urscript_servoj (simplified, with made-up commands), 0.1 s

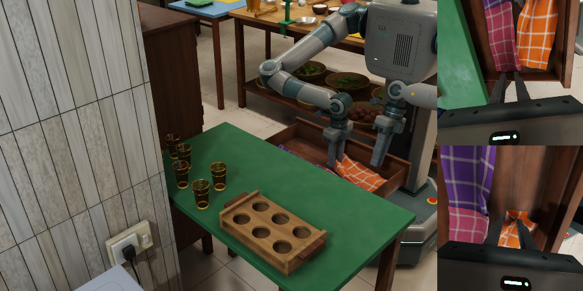R joints 68 18 -95 113 -114 88 7, 450 -1 655, 0 0 -100, -100 0 0, 38. L joints 80 48 -95 137 56 -87 0, 502 201 773, 34 0 -94, -94 1 -34, 22. Torso joints 588. Base. Camera 1695 837 1648, -53 -67 -52, -76 65 -7
right: servoj([1.1845, 0.3081, -1.6601, 1.9681, -1.9893, 1.5283, 0.1163])
right: rq_move(178)
left: servoj([1.3916, 0.8381, -1.6511, 2.3869, 0.9833, -1.5120, 0.0012])
left: rq_move(211)
set_torso([0.588])
set_base([0.000, 0.000, 0.0000])

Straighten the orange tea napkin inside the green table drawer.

right: servoj([1.1874, 0.3082, -1.6579, 1.9707, -1.9854, 1.5314, 0.1180])
set_base([0.000, 0.000, 0.0001])
